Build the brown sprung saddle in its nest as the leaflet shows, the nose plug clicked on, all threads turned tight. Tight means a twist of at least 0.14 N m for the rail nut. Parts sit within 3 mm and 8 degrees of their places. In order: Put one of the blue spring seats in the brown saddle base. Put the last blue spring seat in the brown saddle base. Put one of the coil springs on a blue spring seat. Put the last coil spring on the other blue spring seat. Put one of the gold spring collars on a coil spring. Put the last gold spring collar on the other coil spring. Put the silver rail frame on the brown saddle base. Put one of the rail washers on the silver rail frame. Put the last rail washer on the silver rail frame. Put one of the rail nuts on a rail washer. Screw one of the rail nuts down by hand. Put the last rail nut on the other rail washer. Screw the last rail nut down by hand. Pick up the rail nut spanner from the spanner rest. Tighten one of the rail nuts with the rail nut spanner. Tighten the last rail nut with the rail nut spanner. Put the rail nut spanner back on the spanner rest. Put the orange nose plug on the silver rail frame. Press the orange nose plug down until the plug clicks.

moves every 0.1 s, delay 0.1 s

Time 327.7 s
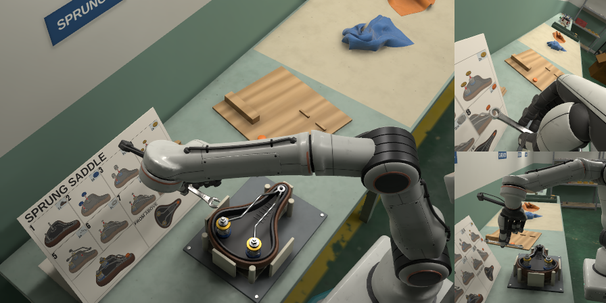C551 R479769448486599506554502584007t521550677i535578679m508580678r486561579l469560572e578691404

R509501520500482499500
R508501517500482500500
R507501516500482500500
R506501516500481500500
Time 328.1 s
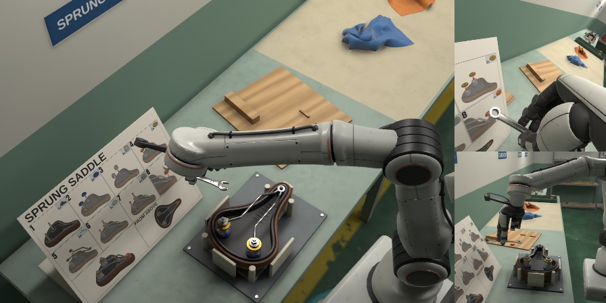C551 R482770456486599502530502595007t521550677i535578679m509580678r486561579l469560572e588688404

R506501516501481500500
R506502515501482500500
R506502515500482499500
R505502515500482500500
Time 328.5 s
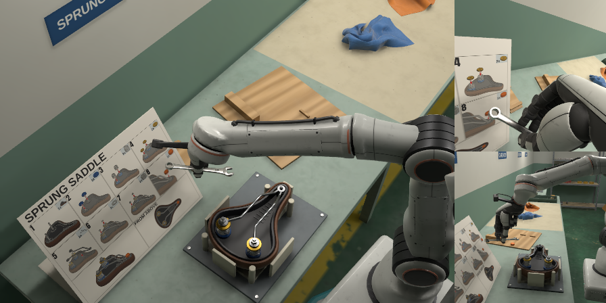C551 R484771463488599498502502600007t521550677i535578679m509580678r486561579l469560572e596686404

R505503515501482500500
R505503515501482500500
R504502516501481500500
R504502516501482500500
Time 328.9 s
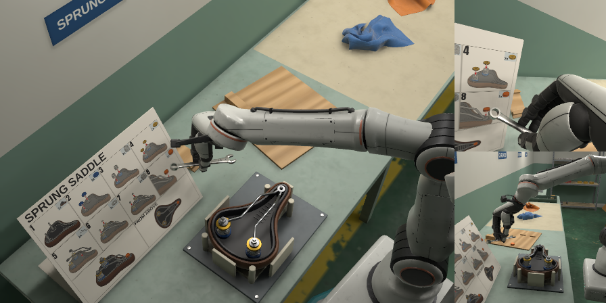C551 R486773469490599495474502597007t521550677i535578679m509580678r486561579l469560572e601686404

R503503516501482500500
R503503515500482500500
R503503515500481500500
R502503515500481501500
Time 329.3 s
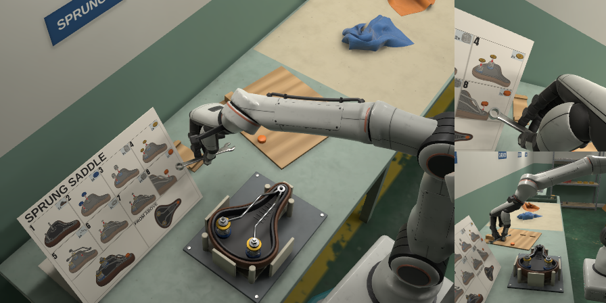C551 R487775475493600493452502587007t521550677i535578679m509580678r486561579l469560572e601686405

R501503516501482501500
R500502516501482501500
R499503515501482501500
R499503515500482501500
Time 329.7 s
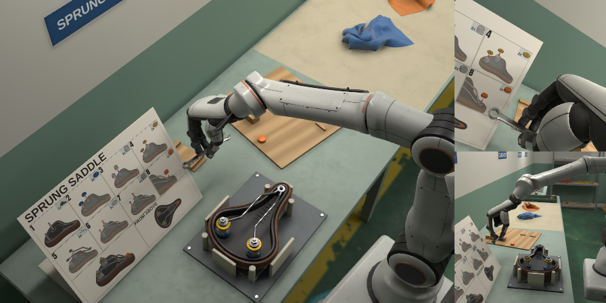C551 R487776483495600492427502568007t521550677i535578679m509580678r486561579l469560572e598686409

R499503515500481500500
R498503515501481500500
R496503514501482501500
R495503514500482501500
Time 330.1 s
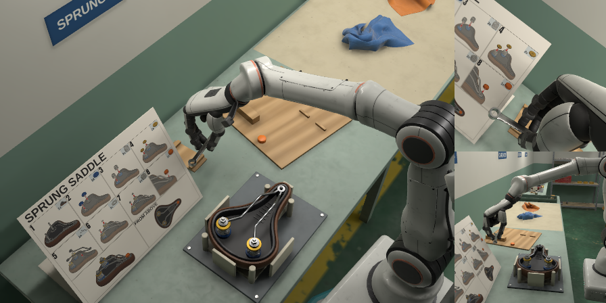C551 R486778489498600493410501544007t521550677i535578679m509580678r486561579l469560572e593688417

R495503514500482501500
R494503513500482501500
R492503512500481501500
R491503511501481500500i496485494m499488494
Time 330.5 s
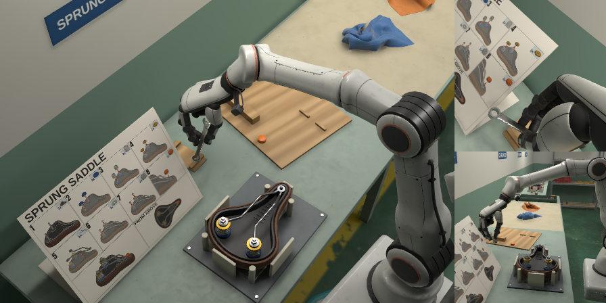C551 R484780495499600493402501522007t521550677i535578679m509580678r486561579l469560572e587691424

R491503510501482500500
R490503509500483501500
R488503508500482501500
R487503507501482501500
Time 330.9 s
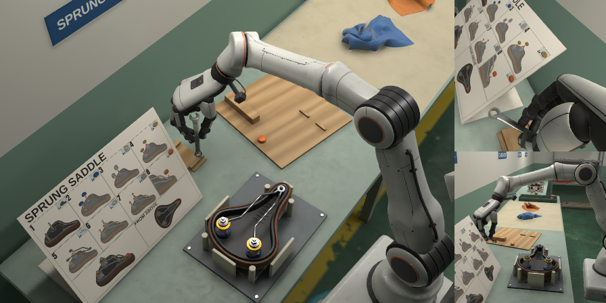C551 R479782499501600494400501493007t521550677i535578679m508580678r486561579l469560572e579698434

R487504505501482501500
R488505504500482501500
R490508504500482500500
R492511503500482500500
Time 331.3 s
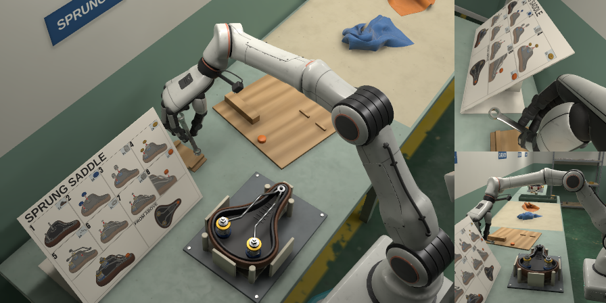C551 R474784502502600496406500466007t521550677i535578679m508580678r486561579l469560572e571707444

R495513501500482501500
R497515501500482501500
R498518501500482501500
R499523500500483501500
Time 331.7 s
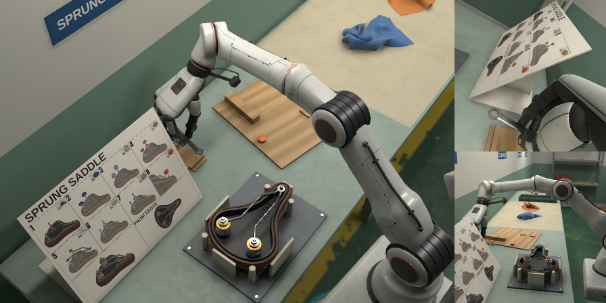C551 R471791503502600498421500438007t521550677i535578679m508580678r486561579l469560572e561722454

R500529500500486500500
R501531500500491500500
R501527499
R501517499500499500500
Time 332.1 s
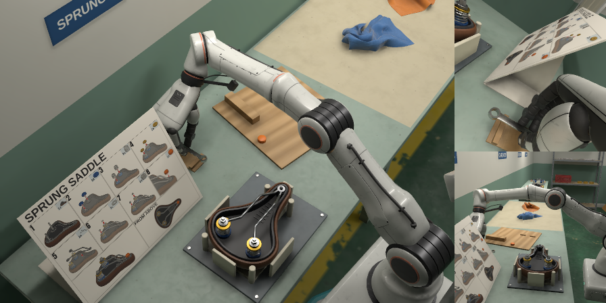C551 R470804503501600498434500425007t521550677i535578679m508580678r486561579l469560572e557730457

R501506500
hold
hold
hold
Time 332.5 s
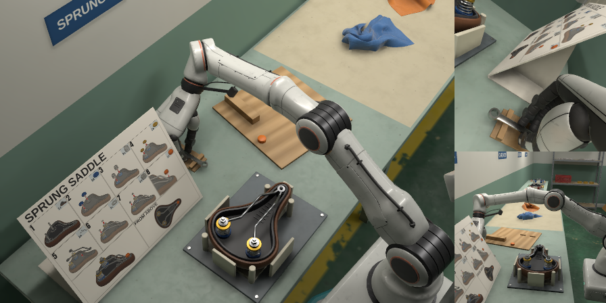C551 R470807503501600499435500424007t521550677i535578679m508580678r486561579l469560572e557731457

Rt502515495i498492497m500494497
Rt501500500i500499500m500499500
Rt500499500i500501500m500501500
Rt500499500i500502500m500502500
Rt500499500i500502500m500502500
R501499499t500498500i500503500m500503500
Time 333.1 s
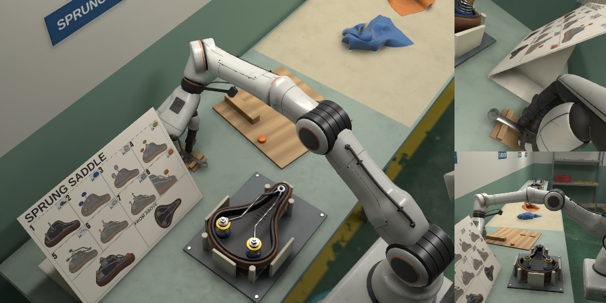C551 R470807504501600499434500425012t521547678i536579679m508582678r486561579l469560572e557731457

Rt500493499i499511500m500508500r500498505l501498504
Rt500496499i499509499m500507500l500498504
Ri499506499m501504500r500497510l501497508
Rt500501500l500499505
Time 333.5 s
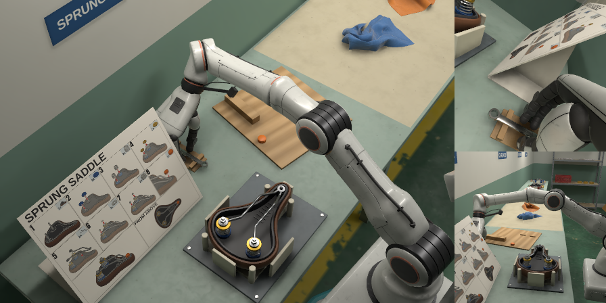C551 R470807503502600499434500425025t521542677i535588679m508589678r486559583l469558575e557731457

Ri499500500r500500505l500500504
Rr500500503l501500502
Rr500500503l501500502
Rl501500502
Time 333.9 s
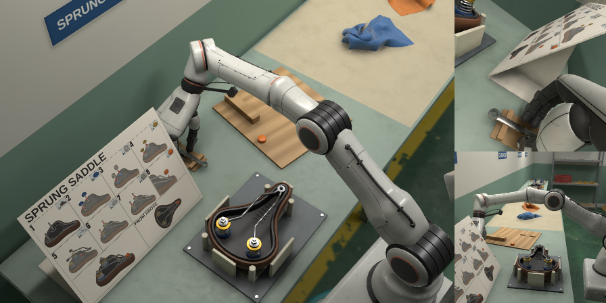C551 R470807503502600499434500425025t521543677i534590678m509590678r486558590l469557581e557731457

Rr500499502l500500502
R501496500
R501491500r500500501l501499501
R502482500l501499501
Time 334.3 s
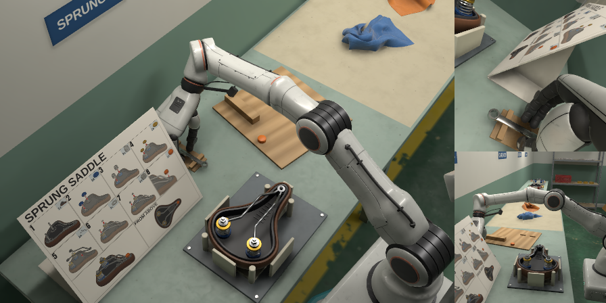C551 R470806504502600499434500425025t521543677i534589678m509590678r486557594l469556584e557731457

R503473500
R511469503
R524472508
R533478512
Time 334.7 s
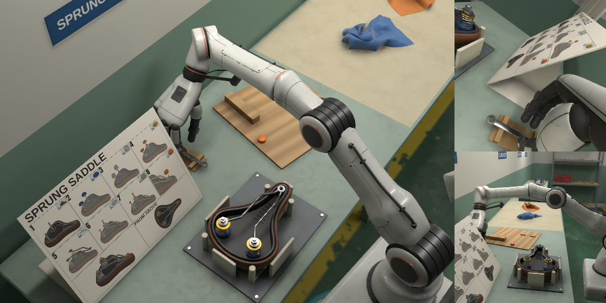C551 R473795505501600499435500424025t521543677i534589678m509590678r486557594l470556584e559728457

R535485513
R531491511
R524494508
R515496504
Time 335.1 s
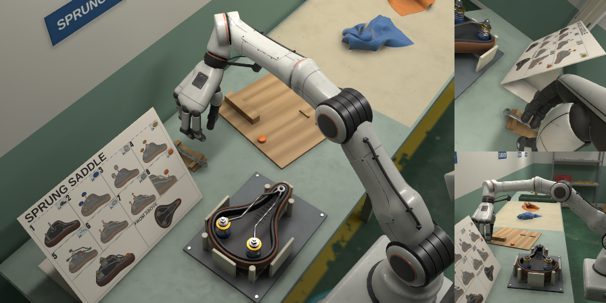C551 R488789510501600499434500425025t521543677i534589678m509590678r486557594l470556584e568720457

R507498502
hold
hold
hold
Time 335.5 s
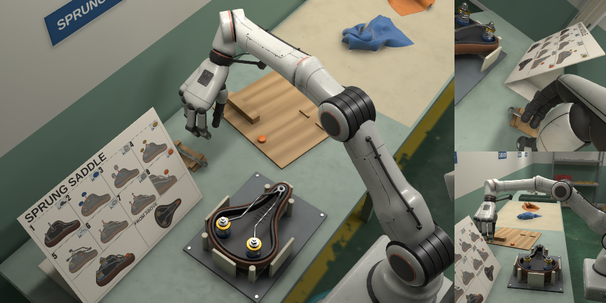C551 R490789511501600499434500425025t521543677i534589678m509590678r486557594l470556584e568720457

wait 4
R501499499t500499500i500503501m500499500
Rt500486503i499517504m499489491
Rt500466503i497533503m498474467
Rt500455501i493547499m499475446
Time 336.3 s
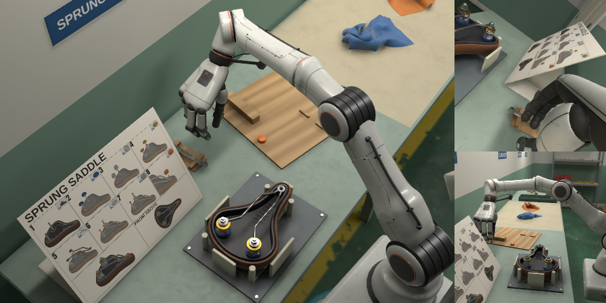C551 R490789511502600499434500425035t521535679i533601681m508581671r486557594l470556584e568720457

Rt500458496i491536496m501486448
Rt500473495i492524495m501500466
Ri495509497m501501484
Rm500500493
